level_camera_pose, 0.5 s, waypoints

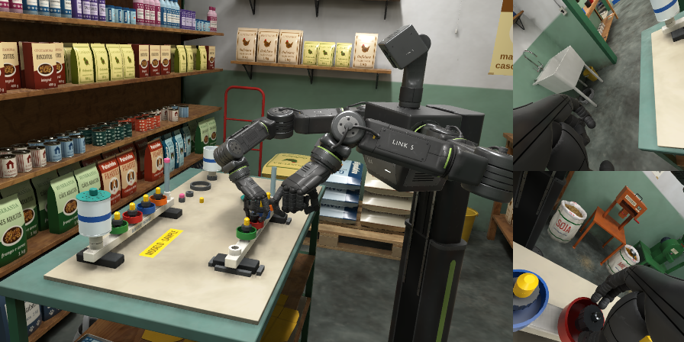R 21 494 1242, 0 100 0, 84 0 -55, 36, tips 12 15 104, 20 63 105, 5 63 105, -8 34 55, -18 33 50. L 95 334 843, 0 100 1, 91 -1 41, 28, tips 13 -11 90, 13 -68 92, 5 -37 62, -9 -34 55, -18 -33 50. Base. Camera 598, 1 28 96, 100 -5 0
R505624561500600500584500445036t500500500i500500500m500500500r500500500l500500500 L524584461500600501591499541028t500500500i500500500m500500500r500500500l500500500 B500500500

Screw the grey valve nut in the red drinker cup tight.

R505624561500600500583500444024t500502500i500490500m500490500 L524584461500600501591499541029t499500500l500500499
